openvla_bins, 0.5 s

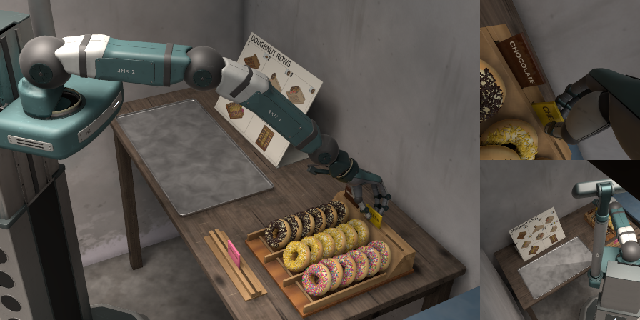R 343 135 1598, 25 95 20, 86 -31 40, 16, tips 15 32 124, 22 63 126, 4 62 125. Base. Camera 1903, 1 -82 -57

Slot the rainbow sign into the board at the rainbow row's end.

126 113 117 128 128 128 51 128 128 128 128 127 128 128 128 128 128 128 128
